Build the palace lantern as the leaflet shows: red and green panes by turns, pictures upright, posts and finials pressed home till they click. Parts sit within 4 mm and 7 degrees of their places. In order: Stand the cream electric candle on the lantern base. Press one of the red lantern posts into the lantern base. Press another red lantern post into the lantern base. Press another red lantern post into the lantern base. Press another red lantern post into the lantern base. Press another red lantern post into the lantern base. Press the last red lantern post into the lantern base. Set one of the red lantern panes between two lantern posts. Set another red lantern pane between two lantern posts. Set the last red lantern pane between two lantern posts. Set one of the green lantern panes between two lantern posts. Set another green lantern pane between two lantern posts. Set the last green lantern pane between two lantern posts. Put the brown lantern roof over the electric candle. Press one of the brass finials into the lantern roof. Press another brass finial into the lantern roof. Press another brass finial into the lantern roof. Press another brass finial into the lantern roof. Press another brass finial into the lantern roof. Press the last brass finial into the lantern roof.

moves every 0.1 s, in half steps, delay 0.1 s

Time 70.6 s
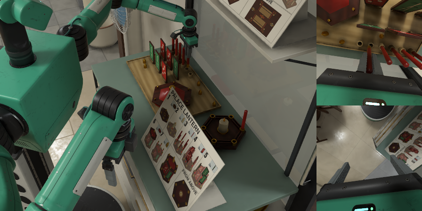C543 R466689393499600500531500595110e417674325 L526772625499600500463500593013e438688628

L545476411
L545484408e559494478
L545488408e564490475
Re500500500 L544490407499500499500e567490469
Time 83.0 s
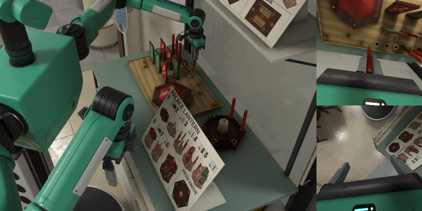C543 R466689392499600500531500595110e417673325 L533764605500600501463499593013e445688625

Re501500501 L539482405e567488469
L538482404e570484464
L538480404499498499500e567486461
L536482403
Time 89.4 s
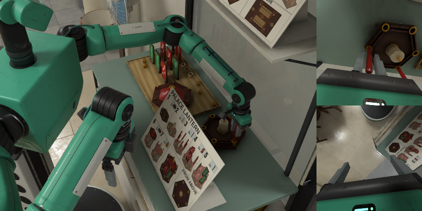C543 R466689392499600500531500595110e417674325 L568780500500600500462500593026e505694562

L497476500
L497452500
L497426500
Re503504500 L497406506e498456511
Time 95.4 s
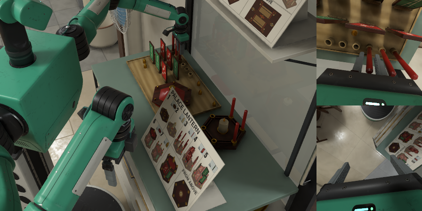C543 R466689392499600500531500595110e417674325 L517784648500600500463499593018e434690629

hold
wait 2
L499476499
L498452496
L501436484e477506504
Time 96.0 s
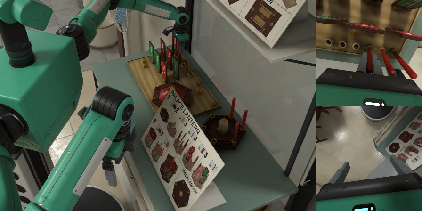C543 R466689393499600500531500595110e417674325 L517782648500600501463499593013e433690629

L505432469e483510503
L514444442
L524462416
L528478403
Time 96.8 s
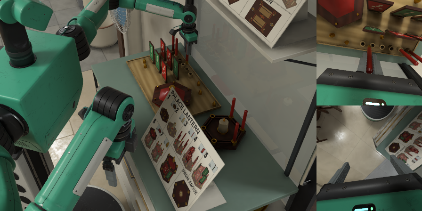C543 R466689392499600500531500595110e417674325 L526767620500600501463499593013e435690628

L525496397
L525494394499500499500
L523494396
L524492399
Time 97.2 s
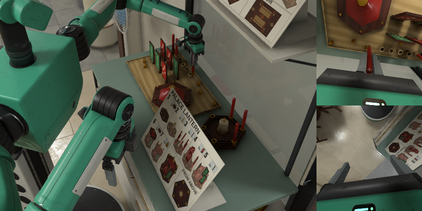C543 R466689392499600500531500595110e417674325 L532766597500600501463499593013e446688625

Re501500501 L525490397e568484468
L525490400
L528488397
L526492399
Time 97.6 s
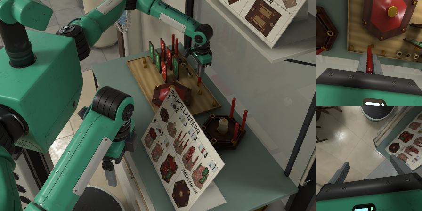C543 R466689392499600500531501595110e417673325 L538765575500600501463500593013e459686619

L531492400497498500500
L531498400
L531504403500500500500e573490437
L527518418
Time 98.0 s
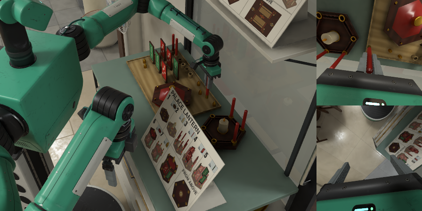C543 R466689392499600500531500595110e417673325 L545764553499600500462500592013e474684608

L519530436
L507536466
L502532489
L499518501
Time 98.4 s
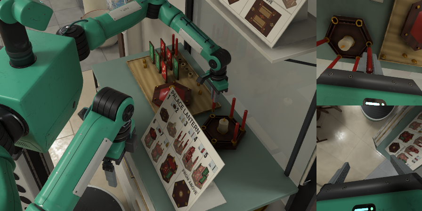C543 R466689392499600500531500595110e417673325 L550771539499600501462499593013e485685598

L497506500
hold
hold
hold
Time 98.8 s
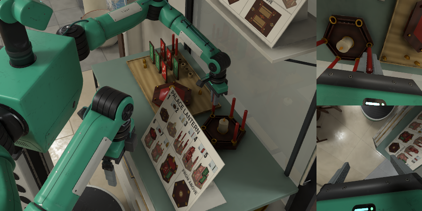C543 R466689392499600500531500595110e417673325 L550774539500600500462500593013e485686598

L497500500
L496504499
L496506499
L496506499
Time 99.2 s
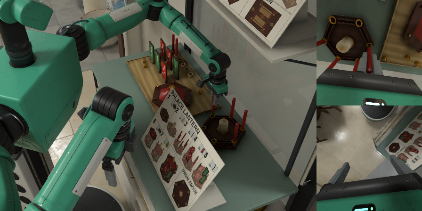C543 R466689392499600500531500595110e417673325 L550774539500600500462500593013e485686597

L497508500
L497510500
L497510500
L499508499
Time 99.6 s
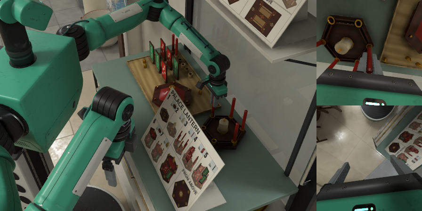C543 R466689392499600500531500595110e417673325 L550777539500600500462500593013e485687597

L499508499
L497508500
L497508500
L497508500
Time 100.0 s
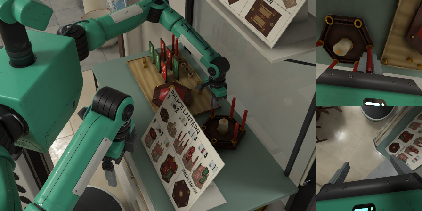C543 R466689392499600500531500595110e417673325 L550779539500600500462500593013e486688597

L497508500
L499510499e508498491
L499514499
L497518500
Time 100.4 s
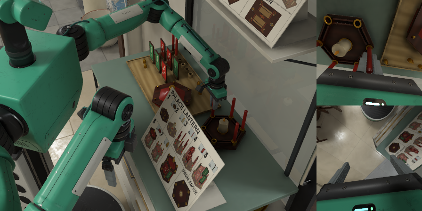C543 R465689392499600500531500595110e417673325 L550780539500600500462500593013e486688596

L497522500
L499500501
hold
hold
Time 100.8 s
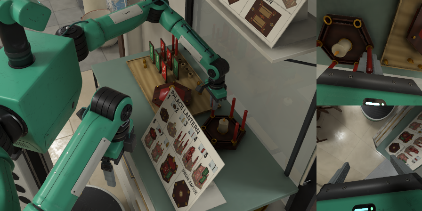C543 R465689392499600500531500595110e417674325 L550781539500600501462500593013e487688596

hold
hold
L499500499
hold
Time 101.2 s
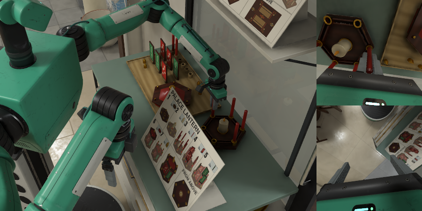C543 R466689392499600500531500595110e417674325 L550781539500600501462499593013e486688596

R497500500 L497498500
hold
hold
hold
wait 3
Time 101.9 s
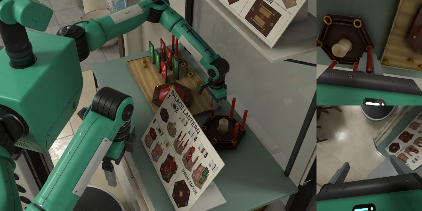C543 R466689392499600500531500595110e417674325 L550781539500600500462500593013e486688596

hold
L496498502500500500513
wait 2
L499498499
L499486499
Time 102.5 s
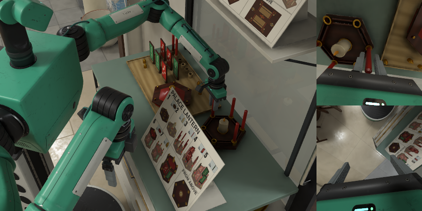C543 R466689392499600500531500595110e417674325 L549781539500600500462500593026e486688596

L499462499
L497436500
L497412500
L492408517e482472519
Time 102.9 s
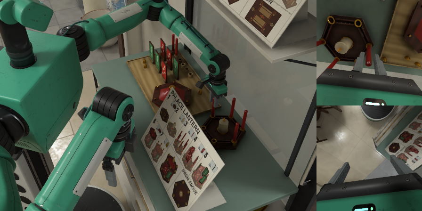C543 R466689392499600500531500595110e417674325 L550773539500600500462500593026e485686598

L487416543e467474532
L480440569500496500500e455486543
L473464593500492500500e440502553
L472482603500488500500e438508552
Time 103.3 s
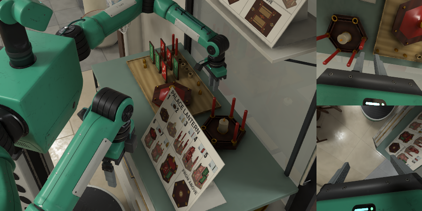C543 R465689392499600500531500595110e417674325 L547756548500600500461500592026e477681606

L470496606500488500500e435512549
L468502604500488500503
L467506603501486501500
L465508604501486501500
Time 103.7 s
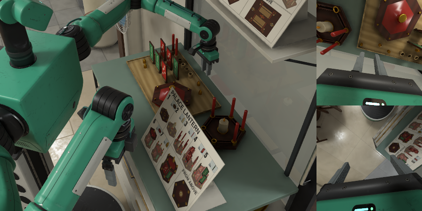C543 R466689393499600500531500595110e417674325 L541755571501600499453501588029e461684617

L465508604500488500500
L465506604500488500500
L465502602501486501500
L465502602503486500500
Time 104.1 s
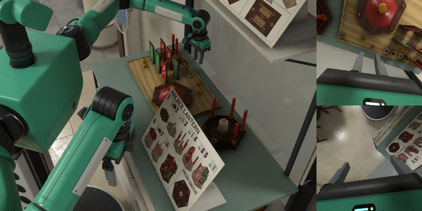C543 R466689393499600500531500595110e417674325 L534757594500600499444501583029e446688625

L464502603501486499500
L462500602500488500500
L462498602500488500500e459518508
L465498602501488499500
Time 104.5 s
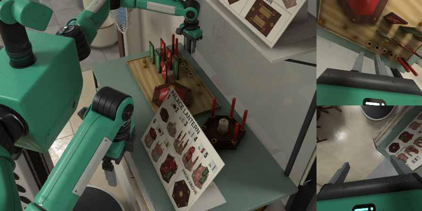C543 R466689392499600500531500595110e417674325 L526758617500600499436500577029e434691629

L464498603503486500500
L461500603501486501500
L464500603500486500500
L466508597500488500500
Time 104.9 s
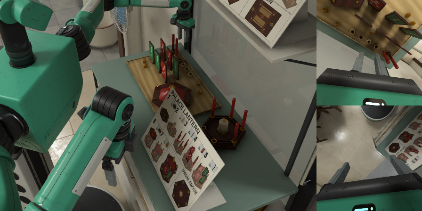C543 R466689393499600500531500595110e417674325 L519758640500600500429500570029e426694630

L472518583501490499500
L478528559503492500500e506506500
L488534527
L496526507501498499500
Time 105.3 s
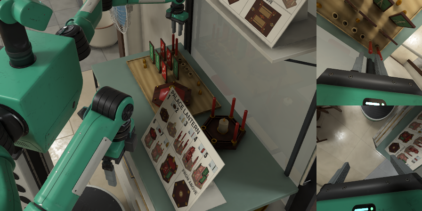C543 R466689393499600500531500595110e417674325 L512762658500600499423500564029e424694630

hold
L497500497
L497498497500500500500
hold
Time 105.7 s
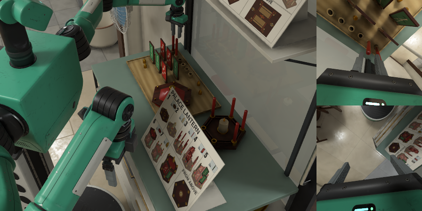C543 R466689392499600500531500595110e417674325 L512766659500600500423500564029e425694630

L500504497
L501518496
L500532494
L497542497
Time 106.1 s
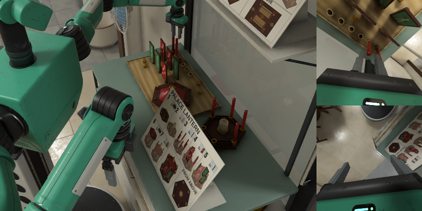C543 R466689393499600500531500595110e417674325 L513768659500600500423500564029e426694630

L497548497
L499550499
L499542499
L496532499
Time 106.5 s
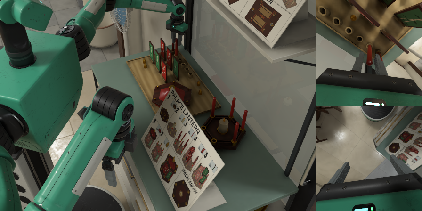C543 R466689393499600500531500595110e417674325 L513779659500600500423500564029e429693630

L497518497
hold
hold
L496496499500500500471
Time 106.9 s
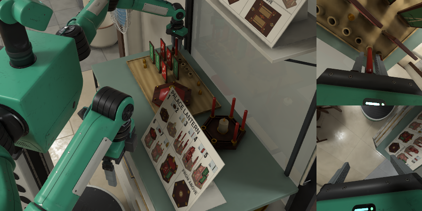C543 R466689393499600500531500595110e417674325 L513784659500600500423500564029e432693629

hold
L499498499
hold
hold
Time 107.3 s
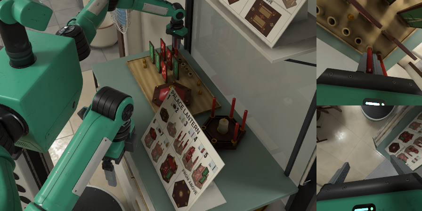C543 R466689392499600500531500595110e417674325 L513784659500600500423500564013e432693629

hold
L497476500
L497454497
L501436484
L506430467500498500500
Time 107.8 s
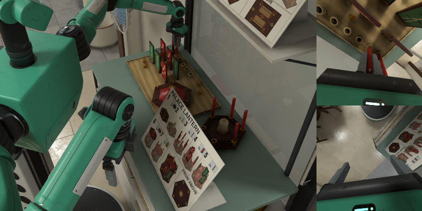C543 R466689393499600500531500595110e417674325 L513780659500600500423500564013e429693630

L512442440500496500500
L517458415500494500500
L519470400500494500500
L519478400500494500500e511504497
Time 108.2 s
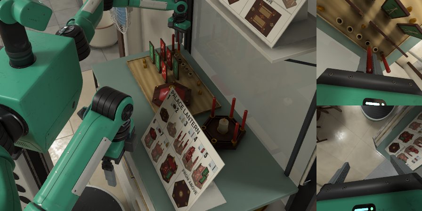C543 R466689392499600500531500595110e417674325 L516768646500600500421500561013e426693630

L519484397499494501500
L519486397497494500500
L516488395499496499500
L516488395500496500500
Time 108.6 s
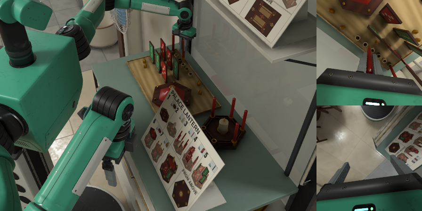C543 R466689393499600500531500595110e417673325 L521764624500600500418500558013e429692630

L518488393500494500500
L518490399499494499500
L516492398497494500500
L518492396
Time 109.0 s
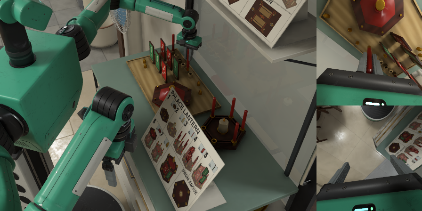C543 R466689392499600500531500595110e417673325 L525762601500600501416500554013e437690628

L519492395500496500500
L518494393500494500500
L518494393499494499500
L516494398499494499500
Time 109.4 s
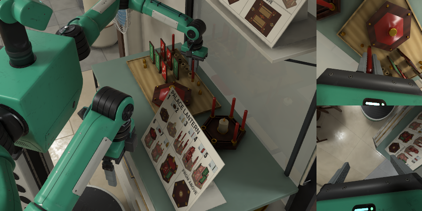C543 R466689393499600500531500595110e417673325 L530762578500600500414499551013e450687623

L518494399500494500500e572484458
L518494396500496500500e573478454
L519496395499496499500
L519498397499494499500
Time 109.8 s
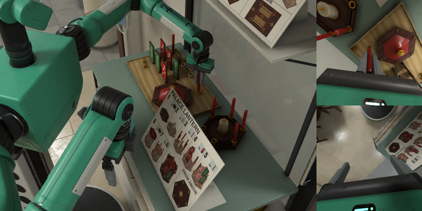C543 R466689393499600500531500595110e417673325 L534761556500600500412500547013e466684615

L521498396500494500500
L519502397500496500500e573488431
L521504396499496499500e571488424
L521506396499496499500
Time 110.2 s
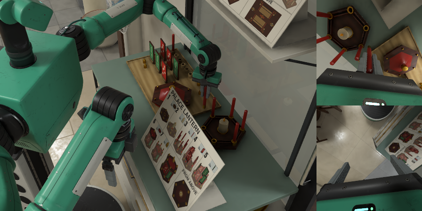C543 R466689392499600500531500595110e417673325 L539761533500600501410499544013e481681602

L521510399
L521516402
L520528414
L516538436
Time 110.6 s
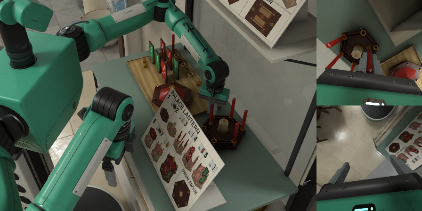C543 R466689392499600500531500595110e417674325 L545764511500600500409500542013e494682585

L509542464e523518458
L501536490e511516480
L499520501e504512493
L497504503e503504494
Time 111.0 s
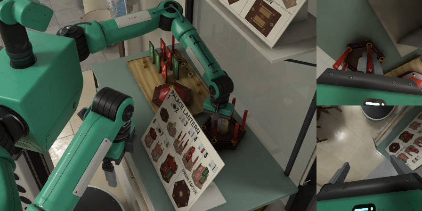C543 R466689392499600500531500595110e417673325 L548773502500600500409500542013e500685576

hold
hold
hold
hold
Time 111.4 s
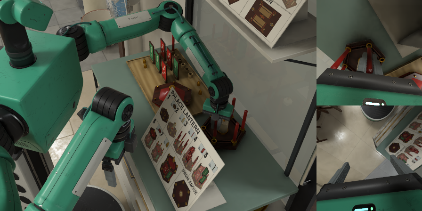C543 R466689392499600500531500595110e417673325 L547774502500600500409500542013e500686575

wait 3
L500500500
L499504499
L497506500
L497506500
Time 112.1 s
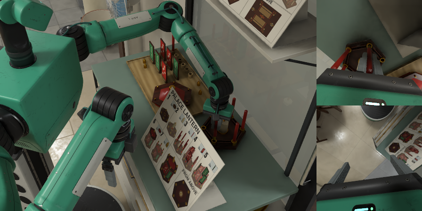C543 R466689392499600500531500595110e417673325 L548775502500600500409500542013e500686575

L497508500
L497508500
L499510501
L499510501
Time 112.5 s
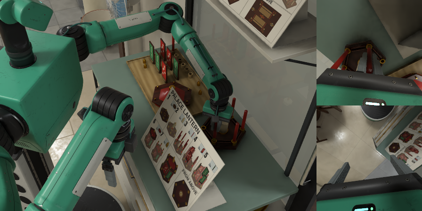C543 R466689392499600500531500595110e417673325 L547777502500600500409500542013e500687575

L497508500
L497508500
L497508500
L497508500
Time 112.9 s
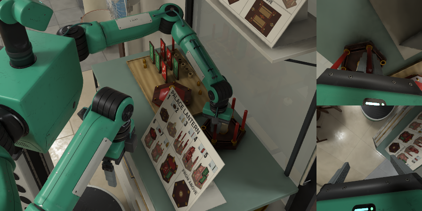C543 R466689392499600500531500595110e417673325 L547779502500600500409500542013e500688574

L497510500
L497510500
L497514500
L499520501
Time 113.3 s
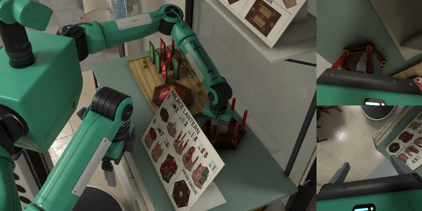C543 R465689392499600500531500595110e417673325 L547780502501600500409500542013e500689574

L500500500500500500500
hold
hold
hold
